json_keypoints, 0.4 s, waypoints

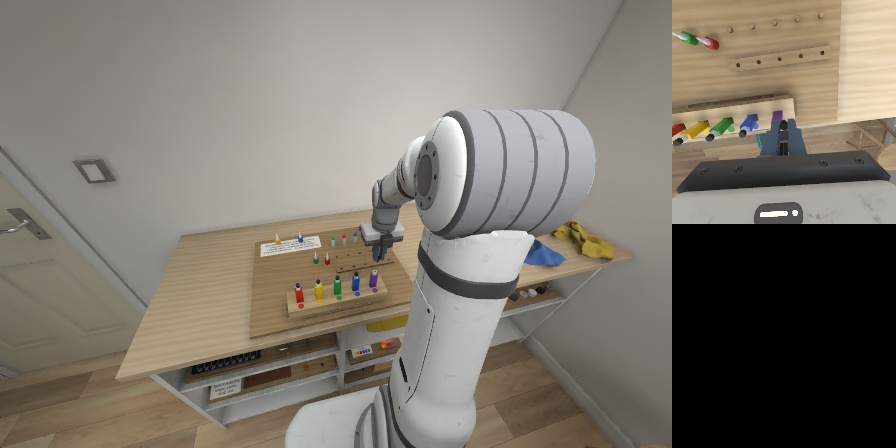R 458 -95 172, 2 -1 -100, -1 -100 1, 10. Base. Camera 8 133 679, 77 -16 -62, -20 -98 0
{"arm": {"points": [455.7, -93.3, 292.1, 458.0, -79.8, 171.9, 457.7, -110.1, 172.4]}, "base": [0.0, 0.0, 0.000]}

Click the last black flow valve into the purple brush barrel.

{"arm": {"points": [433.2, -79.0, 284.8, 434.2, -69.3, 164.8, 434.8, -89.6, 164.9]}, "base": [0.1, 0.0, 0.000]}
